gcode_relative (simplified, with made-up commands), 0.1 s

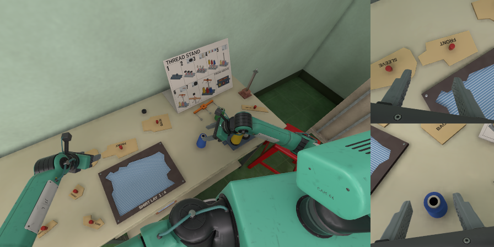R 482 79 136, 28 56 -78, 89 -45 0, 62. L 419 616 168, 53 -16 -84, -29 -96 0, 62. Base. Camera 51 298 913, 54 -13 -83, -16 -99 5

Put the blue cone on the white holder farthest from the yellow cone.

T2 G91 G1 X-6.0 Y22.9 Z-3.2 A0.1 B0.0 C1.2 S62.4
